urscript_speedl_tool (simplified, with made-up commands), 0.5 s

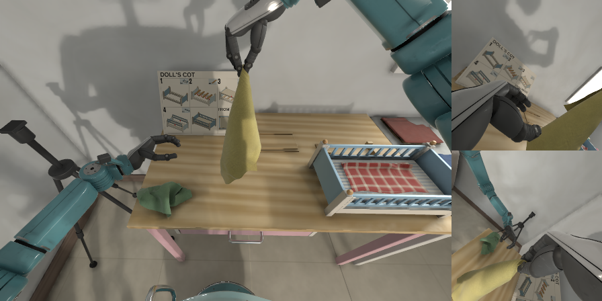R 38 180 402, 0 100 5, -100 0 10, 0, tips 16 42 125, 21 51 126, 6 46 125. L -166 427 384, 100 8 1, 1 -1 -100, 41, tips 15 -19 124, 21 -74 125, 4 -74 125. Base. Head 0 49. Camera 1418, 0 75 66, 100 0 0

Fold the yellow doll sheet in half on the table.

right: speedl(in_tool([-0.001, 0.000, -0.001, -0.02, 0.08, -0.68]), a=5)
right: rq_move(254)
right: set_thumb([0.000, 0.000, 0.000])
right: set_index([0.000, 0.000, 0.000])
right: set_middle([0.000, 0.000, 0.000])
left: speedl(in_tool([0.000, 0.000, 0.000, 0.00, 0.00, 0.00]), a=5)
left: rq_move(148)
left: set_thumb([0.000, 0.000, 0.000])
left: set_index([0.000, 0.000, 0.000])
left: set_middle([0.000, 0.000, 0.000])
set_base([0.000, 0.000, 0.000])
set_head([0.00, 0.00])
